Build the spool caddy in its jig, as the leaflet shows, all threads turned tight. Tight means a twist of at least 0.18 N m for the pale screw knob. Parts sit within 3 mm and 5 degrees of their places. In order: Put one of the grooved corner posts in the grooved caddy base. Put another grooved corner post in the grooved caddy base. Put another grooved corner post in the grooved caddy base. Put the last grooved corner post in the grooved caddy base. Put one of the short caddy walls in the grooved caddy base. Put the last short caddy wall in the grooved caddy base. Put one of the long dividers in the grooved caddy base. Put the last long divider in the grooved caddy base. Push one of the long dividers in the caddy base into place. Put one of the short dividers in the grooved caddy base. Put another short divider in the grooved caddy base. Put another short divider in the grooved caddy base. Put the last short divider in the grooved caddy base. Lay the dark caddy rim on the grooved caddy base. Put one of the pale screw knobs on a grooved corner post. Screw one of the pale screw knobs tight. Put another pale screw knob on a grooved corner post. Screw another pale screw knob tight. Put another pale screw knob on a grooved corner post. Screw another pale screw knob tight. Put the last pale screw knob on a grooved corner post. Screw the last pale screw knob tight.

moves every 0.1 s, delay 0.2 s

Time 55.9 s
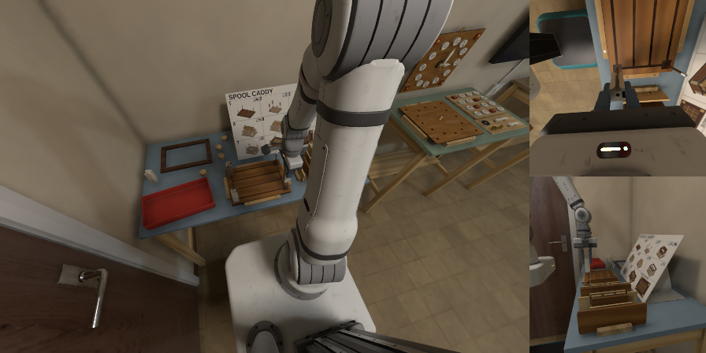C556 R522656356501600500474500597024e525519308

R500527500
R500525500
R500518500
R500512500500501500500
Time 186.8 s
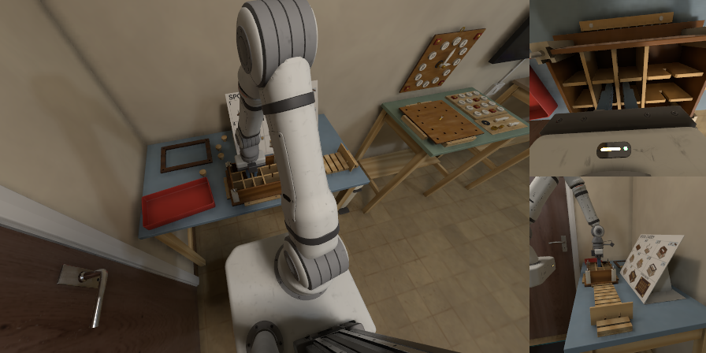C556 R486670365500600499597500526018e505529324

R508478502
R515486505
R527493507
R537496510
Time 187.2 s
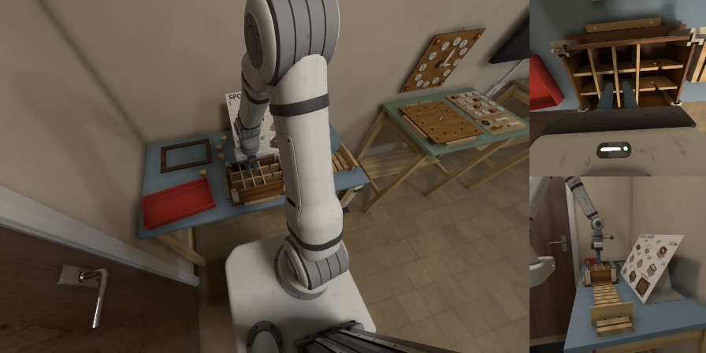C556 R489660366500600499597500526018e509525318

R546498513
R551498515
R553498515
R554498515
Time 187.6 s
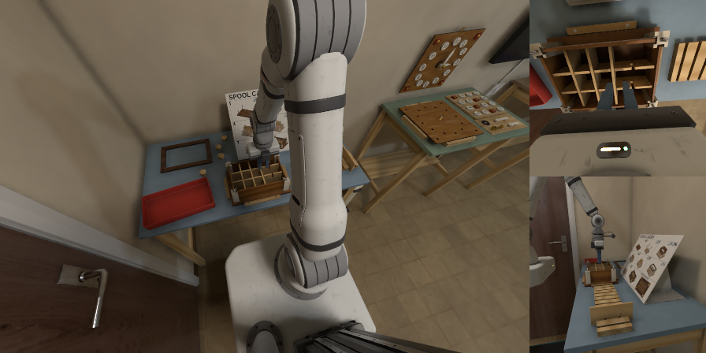C556 R504659370500600499597500526018e518524319

R554498515
R555497515
R555497515
R554497515
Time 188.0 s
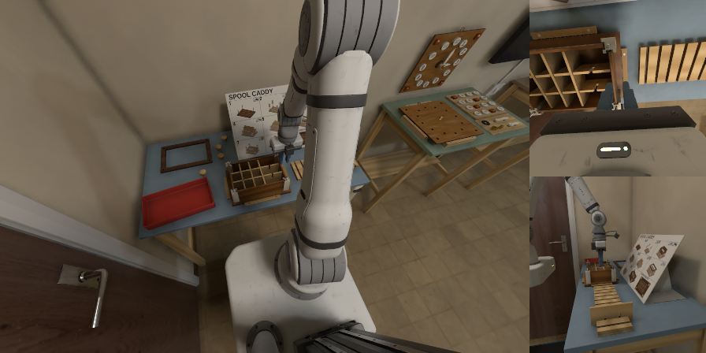C556 R525658376500600499597501526018e528525321

R554498515
R554498516
R554498515
R554497515
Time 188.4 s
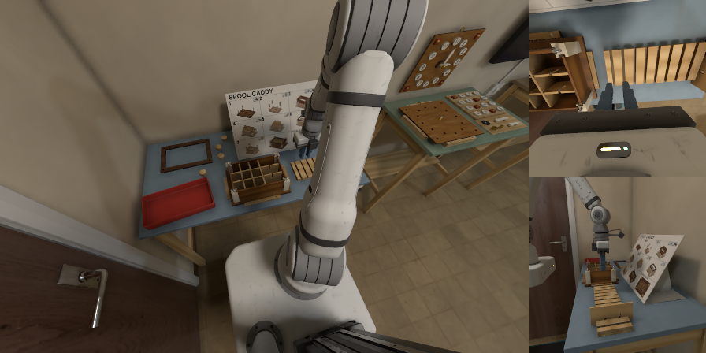C556 R550657382500600499597501526018e538527324

R554497515500501500500
R554497515
R553498515
R552498514
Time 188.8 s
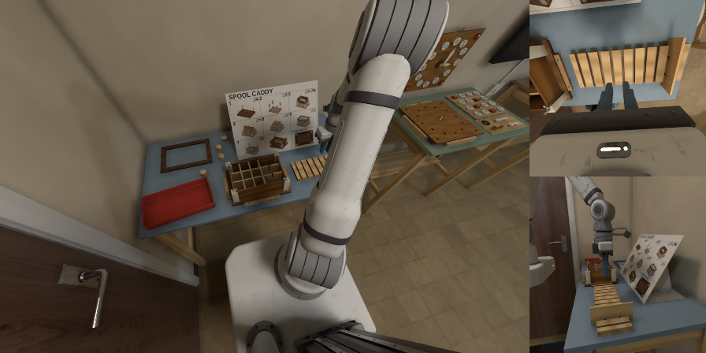C556 R572656389499600499597501525018e549532328

R547498513
R540499511
R529503508
R519508505
